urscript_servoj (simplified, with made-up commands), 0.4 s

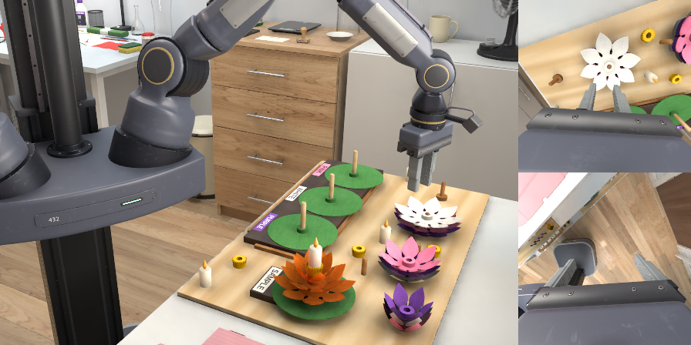R joints 9 8 -10 96 -19 70 -14, 395 -392 283, 0 0 -100, 0 -100 0, 110. L joints 35 35 -20 82 -2 49 -38, 372 582 96, 0 0 -100, 20 -98 0, 31. Torso joints 512. Base. Camera 1106 -193 585, -79 44 -42, 49 87 0
right: servoj([0.1580, 0.1463, -0.1802, 1.6765, -0.3238, 1.2200, -0.2380])
right: rq_move(0)
left: servoj([0.6168, 0.6114, -0.3520, 1.4297, -0.0288, 0.8576, -0.6661])
left: rq_move(183)
set_torso([0.512])
set_base([0.000, 0.000, 0.0000])

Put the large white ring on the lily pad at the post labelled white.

right: servoj([0.1580, 0.1451, -0.1804, 1.6776, -0.3241, 1.2202, -0.2382])
left: servoj([0.6041, 0.7136, -0.3351, 1.3303, -0.0235, 0.8666, -0.6434])
